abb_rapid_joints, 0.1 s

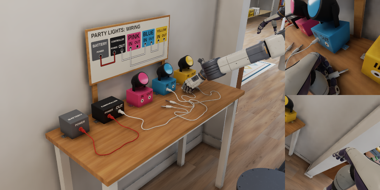R joints -10 60 48 130 72 -100 16, 376 -442 1110, 0 0 -100, 100 0 0, 96, tips 15 -12 123, 21 106 124, 4 106 125, -13 107 122, -28 104 102. L joints 59 24 -91 84 22 -84 143, 612 123 796, 32 -19 -93, -46 -89 3, 5, tips 17 -30 106, 19 -57 107, 7 -44 74, -10 -41 66, -21 -39 59. Torso joints 736. Base. Camera -233 1503 1519, 60 -67 -43, -74 -67 1
T_ROB_R: MoveAbsJ [-9.6,59.8,47.6,130.0,72.4,-100.5,16.0], vmax, fine, tool0;
T_ROB_R: g_MoveTo 96.0;
T_ROB_R: Set_thumb [14.9,-12.0,123.1];
T_ROB_R: Set_index [21.1,105.6,124.2];
T_ROB_R: Set_middle [3.9,106.3,125.3];
T_ROB_R: Set_ring [-12.5,106.7,121.6];
T_ROB_R: Set_little [-28.1,104.4,102.2];
T_ROB_L: MoveAbsJ [58.9,23.6,-91.2,84.0,22.0,-84.5,142.6], vmax, fine, tool0;
T_ROB_L: g_MoveTo 5.3;
T_ROB_L: Set_thumb [17.3,-30.1,106.1];
T_ROB_L: Set_index [18.6,-56.7,107.1];
T_ROB_L: Set_middle [6.6,-44.0,73.8];
T_ROB_L: Set_ring [-9.8,-40.5,65.9];
T_ROB_L: Set_little [-21.5,-38.9,59.3];
Set_torso [735.6];
Set_base [0.0,0.0,0.0];

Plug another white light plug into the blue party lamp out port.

T_ROB_L: MoveAbsJ [58.8,23.5,-91.2,83.9,22.0,-84.4,142.6], vmax, fine, tool0;
T_ROB_L: g_MoveTo 0.5;
T_ROB_L: Set_thumb [19.3,-50.1,96.1];
T_ROB_L: Set_index [21.6,-42.7,97.1];
T_ROB_L: Set_middle [6.6,-43.9,71.0];
T_ROB_L: Set_ring [-9.8,-40.5,63.0];
T_ROB_L: Set_little [-20.5,-38.9,57.3];
Set_base [0.0,-0.1,0.0];
